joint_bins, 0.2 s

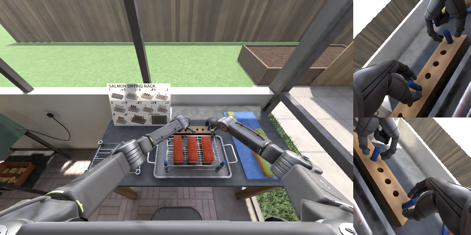R joints 41 37 -60 70 46 -34 13, 612 -223 47, 8 2 -100, 94 34 8, 26, tips 13 20 105, 20 59 105, 5 58 105, -9 33 56, -18 33 50. L joints 48 -2 -66 49 17 -43 40, 612 -71 46, 7 -3 -100, -94 34 -8, 26, tips 13 -20 105, 20 -59 106, 5 -58 105, -8 -34 55, -18 -33 50. Torso joints 875. Base. Head 0 49. Camera 133 -2 702, 66 0 -75, 0 -100 0

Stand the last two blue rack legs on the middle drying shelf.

128 128 128 128 128 128 128 49 128 132 128 128 124 128 128 125 128 128 128 128 128 128 128 128 128 128 128 128 128 128 50 128 124 128 128 132 128 128 131 128 128 128 128 128 128 128 128 128 128 128 128 128
